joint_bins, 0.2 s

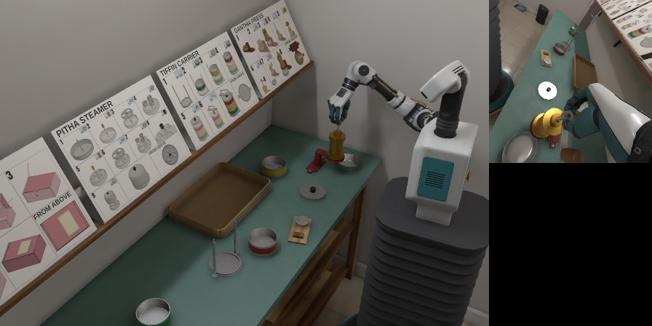R joints 33 57 100 93 -101 -43, 445 -395 268, 0 0 -100, 41 91 0, 14, tips 15 31 124, 23 59 125, 6 62 125, -10 43 55, -22 42 50. Torso joints 369. Base. Camera -82 1616 1457, 36 -74 -57, -90 -44 0

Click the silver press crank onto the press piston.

125 128 128 127 130 127 0 128 128 128 128 128 128 128 128 128 128 128 128 128 128 128 128 128 128 128
